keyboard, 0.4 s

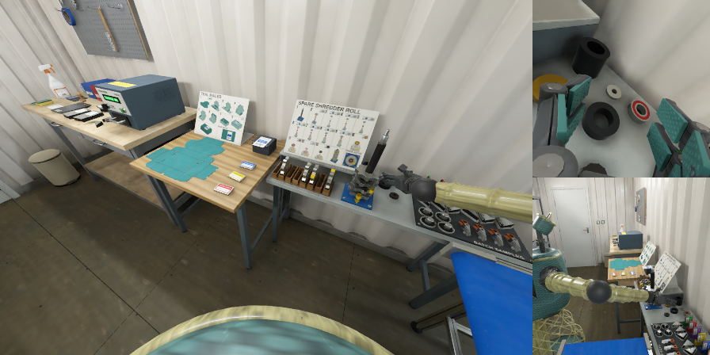R 627 556 668, 19 45 87, 96 -27 -8, 76. Base. Camera 615, 0 64 76, 100 0 0

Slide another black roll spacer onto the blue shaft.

> d10 f36 w33 k1 e3 j14
